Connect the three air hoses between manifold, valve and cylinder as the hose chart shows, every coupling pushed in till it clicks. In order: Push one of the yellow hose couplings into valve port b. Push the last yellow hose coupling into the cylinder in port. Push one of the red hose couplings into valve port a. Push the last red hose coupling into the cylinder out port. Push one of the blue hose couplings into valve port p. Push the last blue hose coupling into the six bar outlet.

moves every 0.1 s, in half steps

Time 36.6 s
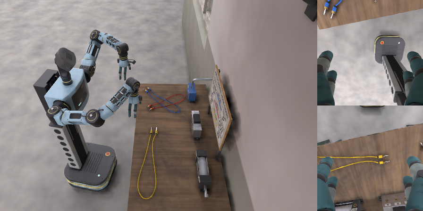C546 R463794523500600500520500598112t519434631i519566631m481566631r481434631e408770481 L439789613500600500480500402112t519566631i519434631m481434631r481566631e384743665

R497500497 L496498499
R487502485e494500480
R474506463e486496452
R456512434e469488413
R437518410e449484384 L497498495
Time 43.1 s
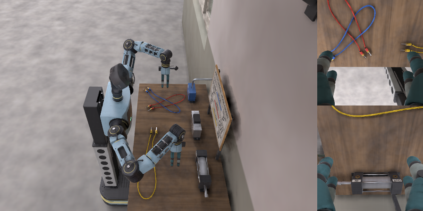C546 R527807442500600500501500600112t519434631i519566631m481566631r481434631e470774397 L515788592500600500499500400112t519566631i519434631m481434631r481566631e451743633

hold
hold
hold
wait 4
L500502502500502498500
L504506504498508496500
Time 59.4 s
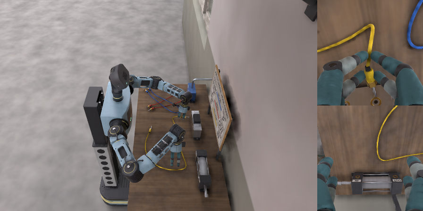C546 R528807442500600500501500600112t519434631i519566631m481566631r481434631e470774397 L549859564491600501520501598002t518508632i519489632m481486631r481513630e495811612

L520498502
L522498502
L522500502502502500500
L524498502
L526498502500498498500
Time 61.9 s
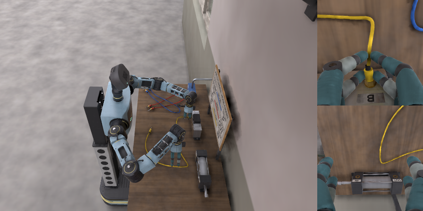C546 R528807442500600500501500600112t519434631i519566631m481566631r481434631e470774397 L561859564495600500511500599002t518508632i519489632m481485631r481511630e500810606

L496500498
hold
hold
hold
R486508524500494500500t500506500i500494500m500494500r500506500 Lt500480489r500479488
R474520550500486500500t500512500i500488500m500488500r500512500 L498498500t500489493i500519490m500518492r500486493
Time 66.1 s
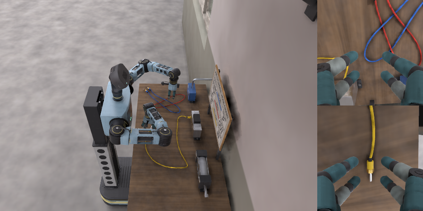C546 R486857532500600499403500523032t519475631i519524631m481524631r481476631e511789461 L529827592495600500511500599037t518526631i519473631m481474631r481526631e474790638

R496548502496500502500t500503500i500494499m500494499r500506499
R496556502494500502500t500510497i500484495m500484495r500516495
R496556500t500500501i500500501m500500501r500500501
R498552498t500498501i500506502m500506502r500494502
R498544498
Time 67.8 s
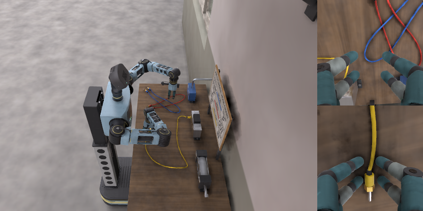C546 R486870533499600497403500523016t519483631i519516631m481520631r481480631e510795464 L529827592495600500511500599037t518526631i519473631m481474631r481526631e474790638

Rt500504500i500495500m500495500r500505500
Rt500504500i500495500m500495500r500505500
Rt500504500i500495500m500495500r500505500
Rt500504500i500495500m500495500r500505500
Rt500505500i500495500m500499500r500501500
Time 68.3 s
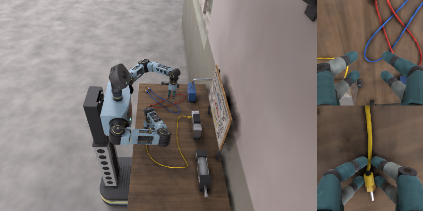C546 R486870533499600497403500523005t519489631i519510631m481515631r481482631e510795464 L529827592495600500511500599037t518526631i519473631m481474631r481526631e474790638

Rt500505500i500494500m500501500
Rt500506500
Rt500502499i500496499m500499500
Rt500509496i500487494m500489496r500511496
Rt500516492i500477488m500479491r500521491
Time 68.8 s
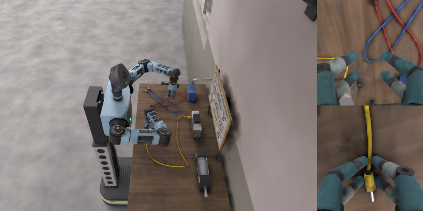C546 R486870533499600496403500523003t518489632i519508632m481513631r481483631e510795465 L529827592495600500511500599037t518526631i519473631m481474631r481526631e474790638

Rt500521489i500471482m500474486r500527487
Rm500475487
Ri500472483m500476487
Rt500520490
R498500498
R498480498
R498454498
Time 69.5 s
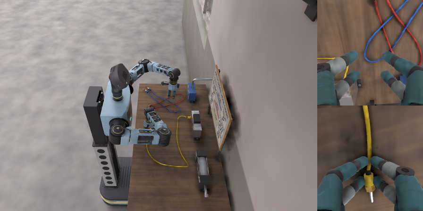C546 R486870533499600496403500523002t518490632i519508632m481511630r481485630e510795465 L529827592495600500511500599037t518526631i519473631m481474631r481526631e474790638

R500418496500504500500
R502394488500508500500
R518396458500516500500
R535412422500526500500
R553444390500536500500
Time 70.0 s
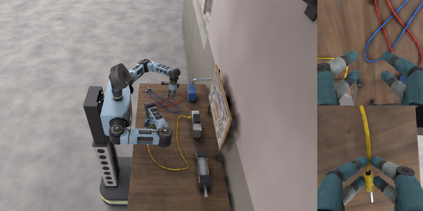C546 R489852528498600497405500530002t518490632i519508632m481511630r481485630e511787457 L529827592495600500511501599037t518526631i519473631m481474631r481526631e474790638

R563470369500540500500
R567488359500546500500e461478344
R567496355500548498500
R567500355500552498500
R567500353500554498500
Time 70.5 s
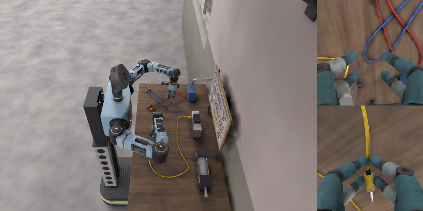C546 R502849501498600499418499558002t518490632i519508632m481511630r481485630e503783426 L529827592495600500511500599037t518526631i519473631m481474631r481526631e474790638

R569500353500556500500
R569500353498556500500
R569502353498556498500
R569502353498558498500e409496423
R569502353498556498500e417494437
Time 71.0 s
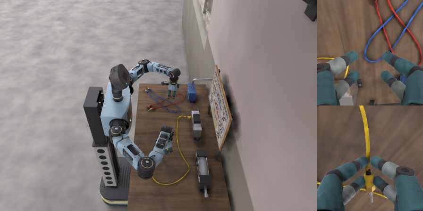C546 R516849473498600500446499584002t518490632i519508632m481511630r481485630e484783405 L529827592495600500511500599037t518526631i519473631m481474631r481526631e474790638

R569500351498556498500
R569500351498554498500
R569502353498552498500
R569502353498548498500
R571506357498544498500
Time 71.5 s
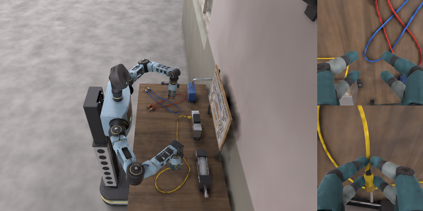C546 R529850447499600501476499597002t518490632i519508632m481511630r481485630e472783397 L529827592495600500511500599037t518526631i519473631m481474631r481526631e474790638

R571520375498538498500
R569538399498532498500
R561552433498522498500
R550556462e538508520
R532542482498506496500e530504516
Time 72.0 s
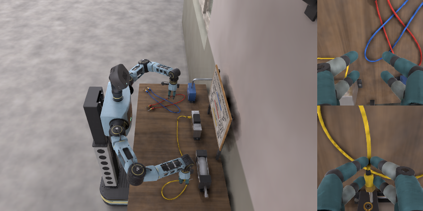C546 R544857426498600501499499600002t518490632i519508632m481511630r481485630e474785399 L529827591495600500511500599037t518526631i519473631m481474631r481526631e474790638

Re514500508
hold
hold
hold
hold
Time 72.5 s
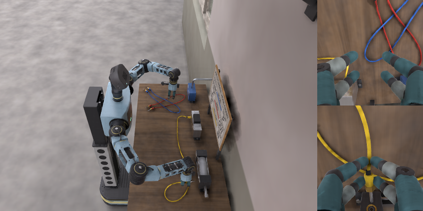C546 R546860425500600500501500600002t518490632i519508632m481511630r481485630e476785399 L529827592495600500511500599037t518526631i519473631m481474631r481526631e474790638

hold
hold
R498498502
R498498504
hold
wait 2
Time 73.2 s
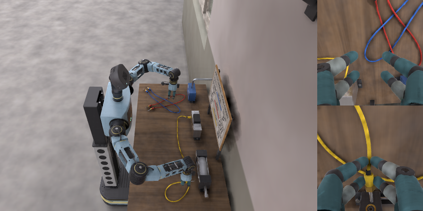C546 R546860425500600500501500600002t518490632i519508632m481511630r481485630e476785399 L529827592495600500511500599037t518526631i519473631m481474631r481526631e474790638

hold
R504496502500506508500
R512494504500510514500
R518492506500514520500
R522492506500514520500
R522492506500512514500
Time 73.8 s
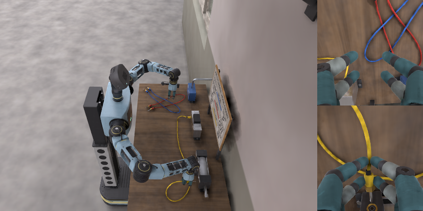C546 R549859426491600501507500600002t518490632i519508632m481511630r481485630e482785403 L529827591495600500511500599037t518526631i519473631m481474631r481526631e474790638

R522494504
R520498502
R522498500
R524500500
R526498500
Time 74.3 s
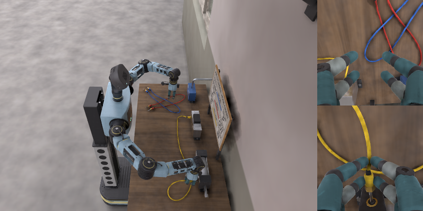C546 R553858426488599501510500599002t518490632i519508632m481511630r481485630e487786408 L529827592495600500511500599037t518526631i519473631m481474631r481526631e474790638

R526498500
R526498500
R528498500
R528500500
R526500500
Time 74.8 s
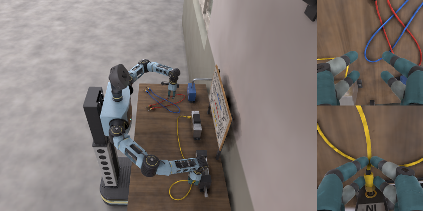C546 R558858426487599501510500599002t518490632i519508632m481511630r481485630e492787412 L529827591495600500511500599037t518526631i519473631m481474631r481526631e474790638

R526498500
hold
R514500500
hold
hold
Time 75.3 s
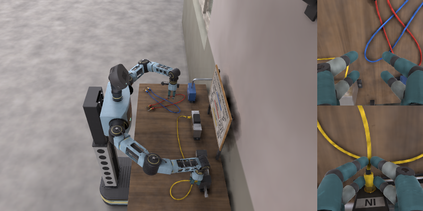C546 R560858426487599501510500599002t518490632i519508632m481511630r481485630e494787414 L529827592495600500511500599037t518526631i519473631m481474631r481526631e474790638

hold
hold
R500498500
R494498500
R492498500
hold
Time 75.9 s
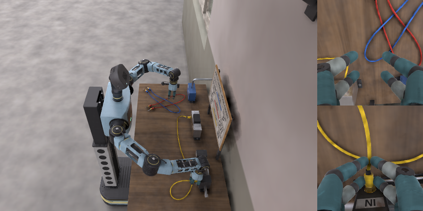C546 R560859426488599501510500599002t518490632i519508632m481511630r481485630e493787413 L530827592495600500511500599037t518526631i519473631m481474631r481526631e474790638

hold
hold
hold
R496498500t500517492i500476486m500479490r500522490 L482504522500522500500
R498498500t500504496i500492494m500493496r500509496 L466510542500546498500
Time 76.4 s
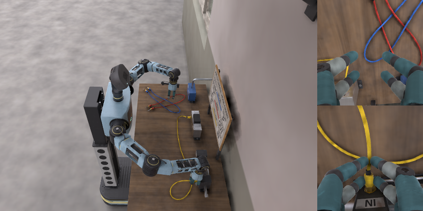C546 R560859426488599501510500599002t518490632i519508632m481512630r481485630e493787412 L529827593495600501516500599037t518526631i519473631m481474631r481526631e473790639

R498496500t500489499i500511499m500509500r500494500 L454514560500570498500
R496490500t500484500i500517500m500514501r500489501 L451514564500582498500
R488470502t500483501i500520500m500515501r500488501 L453514564500590498500
R476446502t500491500i500512500m500510501 L455514562500592498500
R456422506t500497500m500504500r500496500 L457514558500594500500
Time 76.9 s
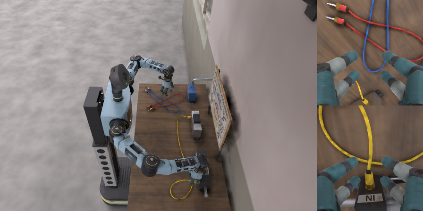C546 R559855427488599501510500599036t518474631i519526631m481526631r481474631e491785411 L521830604498600502563500578037t518526631i519473631m481474631r481526631e458785645

R434406513i500501500r500499500e450460454 L456514556500594500500
R408400521500500502500t500501500i500499500 L458512554498594500500
R390400527 L458512552498594500500
R384410531 L460512552498594498500
R388422531 L460512554498594498500
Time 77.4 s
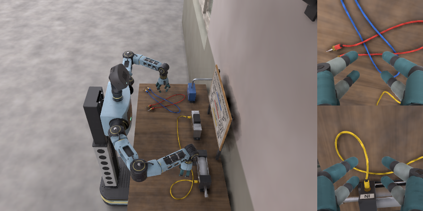C546 R542836431489599501510501599036t518474631i519526631m481526631r481473631e478779400 L513833615499600502597500524037t518526631i519473631m481474631r481526631e443777646

R404438527 L460512554498594500500e436474495
R422452521 L460512554500594500500
R448470514 L458512556500594500500
L458514556500592500500
L455514560498592500500
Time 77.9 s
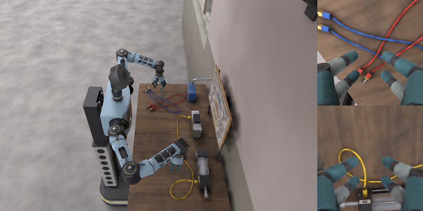C546 R528827435488599501510501599036t518474631i519526631m481526631r481473631e469778396 L504836628500600501589500455037t518526631i519473631m481474631r481526631e431772644

L453516564498592500500
L453516564500584500500
L457514560500572500500
L468510542500548500500
hold
